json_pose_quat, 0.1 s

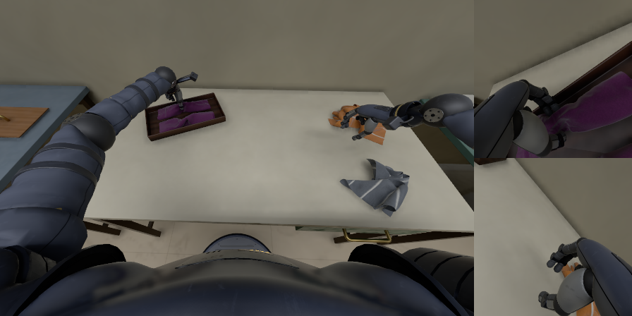R 508 -408 978, 8 3 -100, 94 33 9, 40, tips 15 20 124, 24 74 125, 6 74 125, -10 40 66, -21 39 60. L 764 277 890, 0 0 -100, -93 -36 0, 32, tips 15 -23 124, 23 -70 125, 7 -71 125, -10 -40 66, -21 -40 59. Base. Head 0 57. Camera 120 0 1404, 54 0 -84, 0 -100 0
{"right": {"position": [0.508, -0.408, 0.978], "rotation": [0.026, 0.578, 0.815, 0.036], "gripper": 0.040, "thumb": [0.015, 0.020, 0.124], "index": [0.024, 0.074, 0.125], "middle": [0.006, 0.074, 0.125], "ring": [-0.010, 0.040, 0.066], "little": [-0.021, 0.039, 0.060]}, "left": {"position": [0.764, 0.277, 0.890], "rotation": [0.002, 0.825, -0.566, 0.000], "gripper": 0.032, "thumb": [0.015, -0.023, 0.124], "index": [0.023, -0.070, 0.125], "middle": [0.007, -0.071, 0.125], "ring": [-0.010, -0.040, 0.066], "little": [-0.021, -0.040, 0.059]}, "base": [0.000, 0.000, 0.000], "head": [0.000, 1.001]}

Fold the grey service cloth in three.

{"right": {"position": [0.508, -0.409, 0.978], "ring": [-0.010, 0.040, 0.065]}, "left": {"position": [0.765, 0.276, 0.912], "gripper": 0.034, "thumb": [0.015, -0.021, 0.124], "index": [0.023, -0.073, 0.125], "middle": [0.007, -0.073, 0.125], "ring": [-0.010, -0.041, 0.066], "little": [-0.021, -0.039, 0.059]}}
